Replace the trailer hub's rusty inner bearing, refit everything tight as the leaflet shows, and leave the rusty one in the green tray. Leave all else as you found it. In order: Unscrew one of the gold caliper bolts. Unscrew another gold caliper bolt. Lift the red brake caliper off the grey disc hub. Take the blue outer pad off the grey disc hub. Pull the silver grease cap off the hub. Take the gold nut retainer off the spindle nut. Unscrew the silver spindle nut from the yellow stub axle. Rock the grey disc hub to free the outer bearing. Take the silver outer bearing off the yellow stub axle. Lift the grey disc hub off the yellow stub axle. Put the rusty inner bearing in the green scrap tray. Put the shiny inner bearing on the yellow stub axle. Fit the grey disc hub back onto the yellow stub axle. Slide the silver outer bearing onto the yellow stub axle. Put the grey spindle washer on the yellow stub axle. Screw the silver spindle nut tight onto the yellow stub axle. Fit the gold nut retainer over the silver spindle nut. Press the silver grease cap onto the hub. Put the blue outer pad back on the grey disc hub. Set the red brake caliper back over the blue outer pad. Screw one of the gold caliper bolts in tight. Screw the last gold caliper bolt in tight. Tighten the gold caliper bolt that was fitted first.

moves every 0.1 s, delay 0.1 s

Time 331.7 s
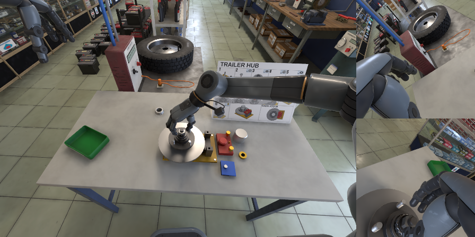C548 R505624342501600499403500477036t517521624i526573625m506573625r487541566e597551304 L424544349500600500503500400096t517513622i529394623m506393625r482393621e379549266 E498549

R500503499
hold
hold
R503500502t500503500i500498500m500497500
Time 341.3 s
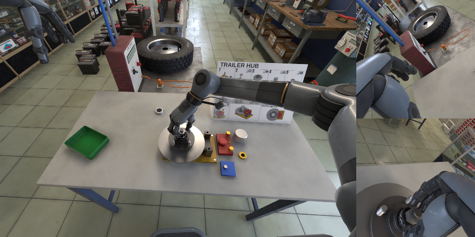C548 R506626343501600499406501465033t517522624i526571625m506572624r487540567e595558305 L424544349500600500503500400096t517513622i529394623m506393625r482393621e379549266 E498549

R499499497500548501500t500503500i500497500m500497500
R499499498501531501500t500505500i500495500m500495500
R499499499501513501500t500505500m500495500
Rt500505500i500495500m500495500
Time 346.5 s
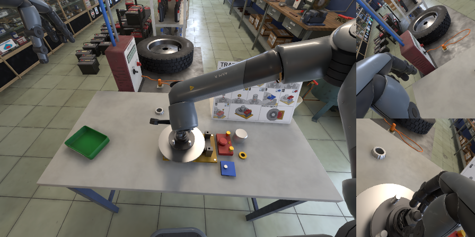C548 R505625344499600499541501591034t517522624i526571625m506572625r487540566e573532312 L424544349500600500503500400096t517513622i529394623m506393625r482393621e379549266 E498549

R500500501500552498500e461513510
R500500501500552499500
R500500501500552499500
R500500501499552499500e478520504
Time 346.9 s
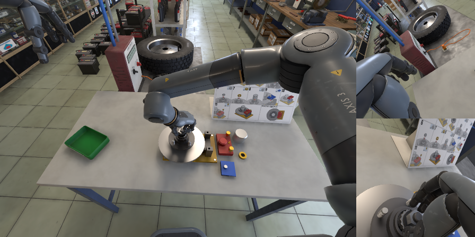C548 R505625344499600501594501535034t517522624i526571625m506572625r487540566e559539316 L424544349500600500503500400096t517513622i529394623m506393625r482393621e379549266 E498549

R500500501499551499500
R501500501499551499500e489518501
R501500500500551500500
R500500500500551500500
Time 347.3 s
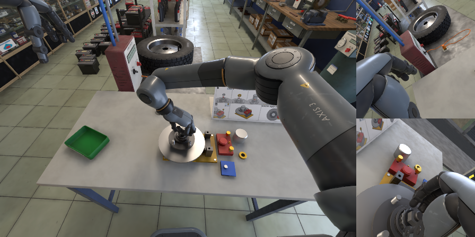C548 R505624344500600501591500459034t517522624i526571625m506572625r487540566e554547317 L424544349500600500503500400096t517513622i529394623m506393625r482393621e379549266 E498549

R501500500500551500500
R502500500500551500500
R502500500500551500500
R502501499499551500500
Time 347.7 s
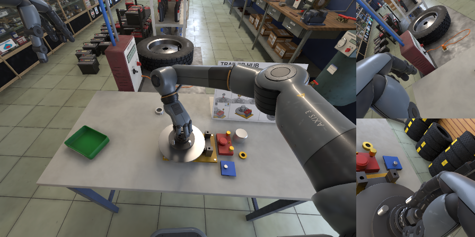C548 R505624344500600501536501407034t517522624i526571625m506572625r487540566e560555316 L424544349500600500503500400096t517513622i529394623m506393625r482393621e379549266 E498549

R502500499500551500500
R501500499500551500500
R501500499500551501500
R501500498500551501500e547498486
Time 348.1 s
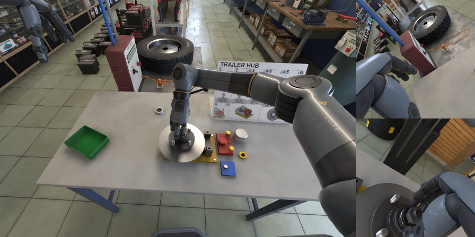C548 R506625344501600500460501408034t517522624i526571625m506572625r487540566e576559313 L424544349500600500503500400096t517513622i529394623m506393625r482393621e379549266 E498549

R501499498500551501500
R500499498500551501500
R500499498501551500500
R500499498501551500500
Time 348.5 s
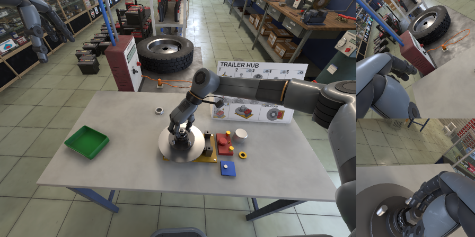C548 R506625343502600499407501463034t517522624i526571625m506572625r487540566e594556305 L424544349500600500503500400096t517513622i529394623m506393625r482393621e379549266 E498549

R499499497501549501500t500502500i500496500m500497500
R499499497501533502500t500505500i499494499m500494499
R499499498501515502500t500505500i499494499m500494499
Rt500505500i499495500m500494500
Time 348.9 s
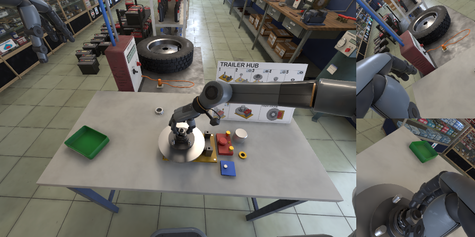C548 R506625343500600500401500514025t517525624i525566624m506567624r487540566e602549300 L424544349500600500503500400096t517513622i529394623m506393625r482393621e379549267 E498549

Rt500504500i500501500m500495500
Rt500504500m500501500
R501500500t501500500i500499500m500499500
Rt501508498i499493499m500494498r500500499
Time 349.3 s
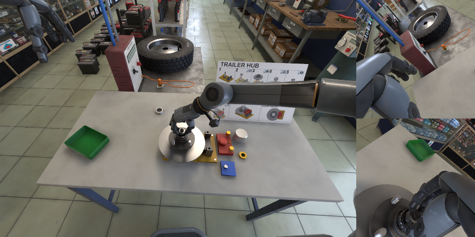C548 R506625343500600500401500514021t517529624i525567625m506566625r487540566e602549300 L424544349500600500503500400096t517513622i529394623m506393625r482393621e379549267 E498549

Rt502517495i499489498m500488496r500500497
R500500500500490499500t502522492i499488496m500487494
R501500501500470499500t502520493i499490497m500489495r500500497
R501500502500455500500t501520493i499490497r500500497
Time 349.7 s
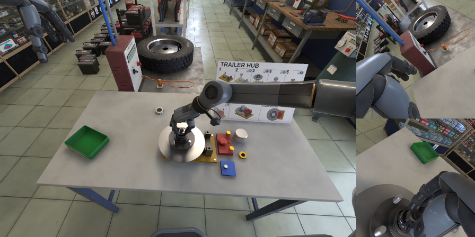C548 R506625343501600500400501493016t518531623i525563624m506564624r487540563e600553302 L424544349500600500503500400096t517513622i529394623m506393625r482393621e379549267 E498549

R501500502500450500500t501522492i499489497m500488495
R500501502500448500500i499488496r500500497
R500501502500448500500m500487495
R500501503501448500500r500501497
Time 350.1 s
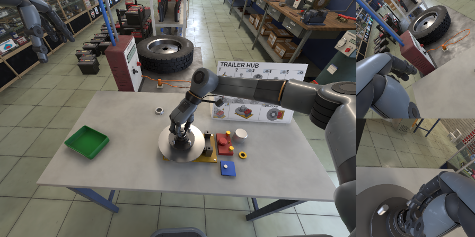C548 R506625343500600500434499425016t518531623i525563624m506564625r487540559e585559310 L424544349500600500503500400096t517513622i529394623m506393625r482393621e379549267 E498549

R499501503501448499500
R499501503501448499500
R499501503501448499500r500501499
R499501502502448499500
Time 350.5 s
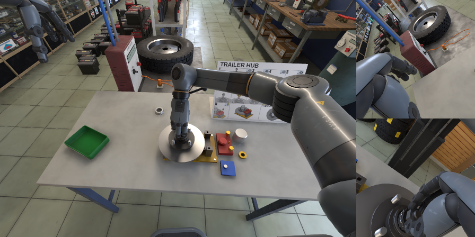C548 R506624344499600500506500400015t518532623i525563624m506564625r487541557e565558316 L424544349500600500503500400096t517513622i529394623m506393625r482393621e379549267 E498549

R499501502502448500500
R499501502501448500500
R499501502501448499500
R499501502502448499500e487477500
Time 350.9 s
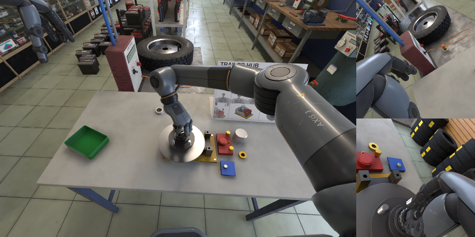C548 R505624344499600499574500433015t517532623i525563624m506564625r487542557e555552317 L424544349500600500503500400096t517513622i529394623m506393625r482393621e379549267 E498549

R500501501502448500500
R500501501501448501500
R500501501501448500500
R500501501501448500500
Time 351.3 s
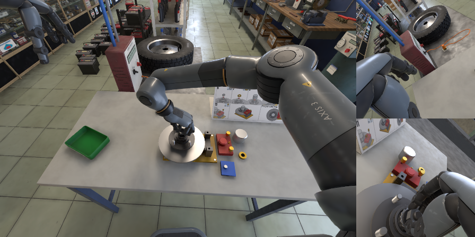C548 R505625344500600500600500505015t517531623i525563624m506564625r487542557e555542317 L424544349500600500503500400096t517513622i529394623m506393625r482393621e379549267 E498549

R500501500501449501500
R501501500501449501500 L501500501
R501501500500448501500
R501501500500448501500
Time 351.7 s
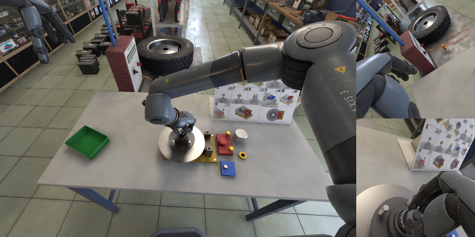C548 R505625344499600500567501574015t517531623i525562624m506564624r487542557e565532314 L425544349501600500503500400096t517513622i529394623m506393625r482393621e379549267 E498549

R502501500501449501500e533482488
R502501500501449501500
R502501500500449501500i499491497r500501499
R502501500500450501500
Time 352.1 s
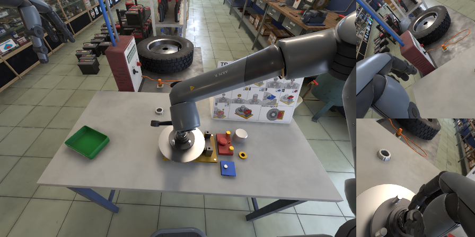C548 R505625344500600500495500600015t517531623i525562624m506563624r486542557e580526308 L425544349501600500503500400096t517513622i529394623m506393625r482393621e379549267 E498549

R502501500500451501500e527492485
R502501500500458501500t500514496i500494498m500493497e511487489
R501501501500476502500t500502500i500499500m500499500
R501500501500491501500t500499500i500501500m500501500
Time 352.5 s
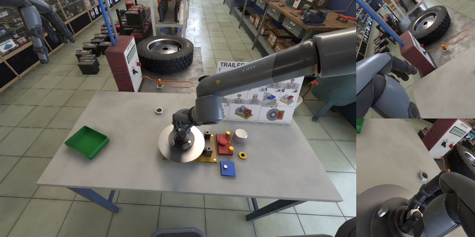C548 R505625344500600500440500580017t517530623i525563624m506564625r486543556e587521303 L425544349500600500503500400096t517513622i529394623m506393625r482393621e379549266 E498549

Rt500499500m500501500
Rt500498500i500501500m500501500
R501501501500501501500t500498500i500502500m500502500
Rt499494500i501507500m500507500r500498503
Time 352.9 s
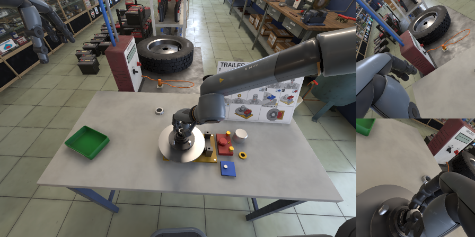C548 R506625344500600500438500579021t518527623i525565624m506566625r486543556e587521303 L425544349500600500503500400096t517513622i529394623m506393625r482393621e379549266 E498549

Rt499493500i501508500m500508500r500499505
Rt499496500i500505500m500505500r500500506
R499500500499512499500m500501500r500499506e503507502
R499500500499532499500m500499500r500499505
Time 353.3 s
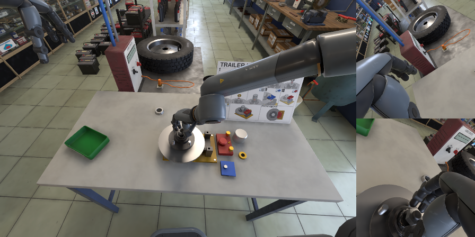C548 R506625344500600499444501583034t517522623i526572624m506573625r487542563e587523304 L425544349500600500503500400096t517513622i529394623m506393625r482393621e379549266 E498549

R500500501500547499500r500499504
R499499501500551499500
R498500501500552499500
R498500501500552499500
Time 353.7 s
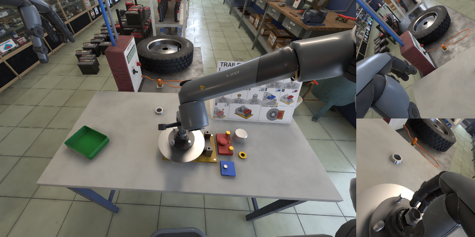C548 R505625344499600499514501599033t516522623i526572624m506572625r487541567e577528310 L425544349500600500503500400096t517513622i529394623m506393625r482393621e379549267 E498549

R499500501500552498500
R500500501499552498500
R500501500499552499500e465513508
R500501500500552499500
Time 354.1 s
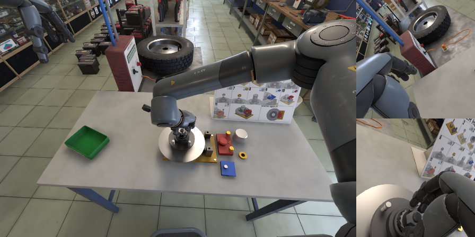C548 R505625344499600500580501560033t516522623i526572624m506572625r487541567e562535315 L425544349500600500503500400096t517513622i529394623m506393625r482393621e379549266 E498549

R500499501500552499500
R500500501499551499500
R501500501499551499500
R501500501499551500500e492517501
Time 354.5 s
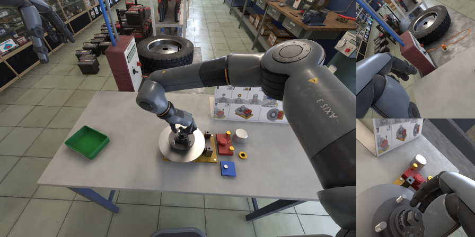C548 R505625344500600500599500485033t516522623i526572624m506572625r487541567e554544316 L425544349500600500503500400096t517513622i529394623m506393625r482393621e379549266 E498549

R501500501500551500500
R501500500500551499500
R501500500500551500500
R502500500500551500500
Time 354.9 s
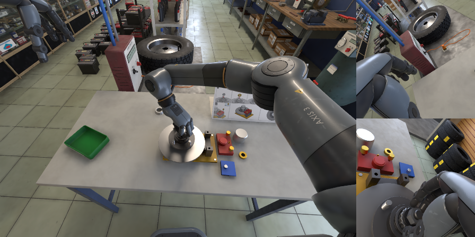C548 R505624344500600501560501420033t516522623i526572624m506572625r487541567e556552317 L425544349500600500503500400096t517513622i529394623m506393625r482393621e379549267 E498549

R502501500500551500500
R502501499500551500500
R501500498500551500500
R501500499500551501500
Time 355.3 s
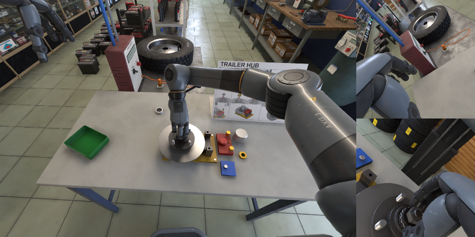C548 R506624344501600500486501401033t516522623i526572624m506572625r487541567e569557315 L425544349500600500503500400096t517513622i529394623m506393625r482393621e379549266 E498549

R501500498500552501500
R501499498500551501500e547497484
R501499498500551501500
R500500498500551501500
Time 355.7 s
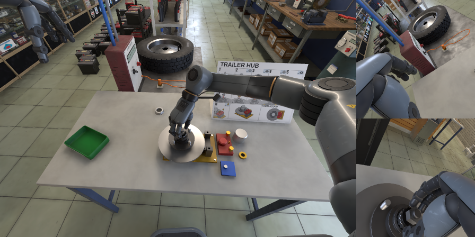C548 R506625343501600499420501440033t516522623i526572624m506572625r487541567e588557309 L425544349500600500503500400096t517513622i529394623m506393625r482393621e379549266 E498549

R499499497501551501500
R500499497501551500500
R499498498501540501500t500505500i500496500m500495500
R499499498501521502500
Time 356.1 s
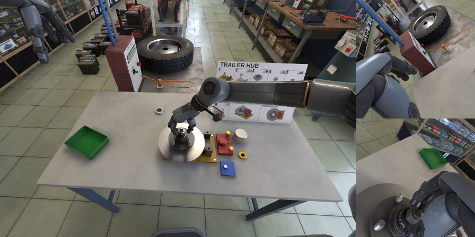C548 R506625343501600499400501507031t516523623i526571624m506571625r487541567e601550301 L425544349500600500503500400096t517513622i529394623m506393625r482393621e379549267 E498549

R499500499500507501500i500496500m500495500
R500500500500502500500t500504500i500496500m500495500
Ri500496500m500500499
Rt500504500i500501500m500501499
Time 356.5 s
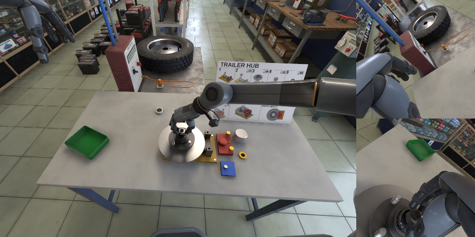C548 R506625343500600499401501515021t517528623i525566625m506566625r487541567e602548300 L425544349500600500503500400096t517513622i529394623m506393625r482393621e379549266 E498549

Rt500499500i500499500m500499500
Rt501508498i500495499m500494499r500500499
R500500500500496500500t502518494i499490497m500489496r500500497
R500501501500478500500t502522492i499488496m500487495
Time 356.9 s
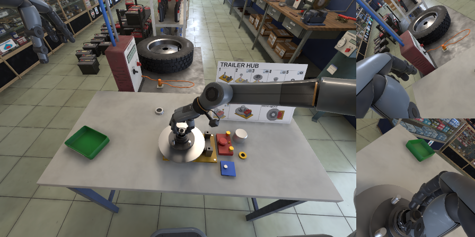C548 R506625343500600499401500512018t517530623i525566624m506565624r487541565e602549301 L425544349500600500503500400096t517513622i529394623m506393625r482393621e379549266 E498549

R501501501501459500500t502519494i499490497m500489496r500500497 L500500500
R501500502501450500500t501516495i499493499m500491497r500500497
R500500503500448500500t501518494i499492498m500489496r500500497
R499501503500448499500t501520493i499490497m500488495r500500497
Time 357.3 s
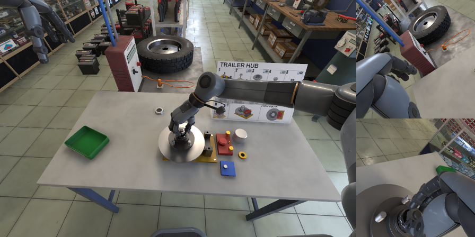C548 R506625343500600500416500446016t518532623i525564624m506565624r487541561e591557307 L424544349500600500503500400096t517513622i529394623m506393625r482393621e379549266 E498549

R499501502501448499500t501521492m500487495r500500497
R499501502501448500500t500521492
R499501503500448500500r500501498
R499501502501448499500
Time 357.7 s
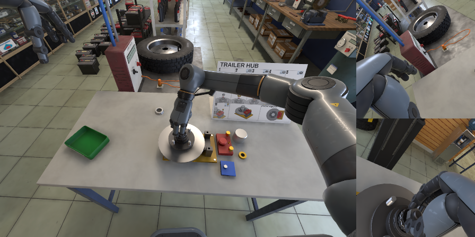C548 R506625344499600500479499402015t518533623i525564624m506565624r487541558e572558315 L424544349500600500503500400096t517513622i529394623m506393625r482393621e379549266 E498549

R498501502501448499500
R498501502501448499500r500501499
R499501502501448500500e472483502
R499501501501447500500
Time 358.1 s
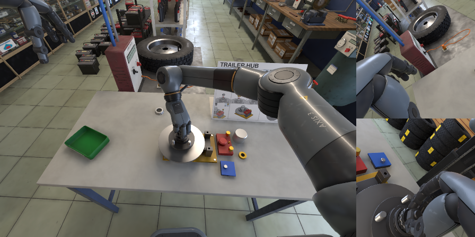C548 R505624344499600500553500415015t518533623i525564624m506565625r486542557e557553317 L424544349500600500503500400096t517513622i529394623m506393625r482393621e379549267 E498549

R499501501502448500500
R499501501502448500500
R500501500501448500500t499520492
R500501500501448500500
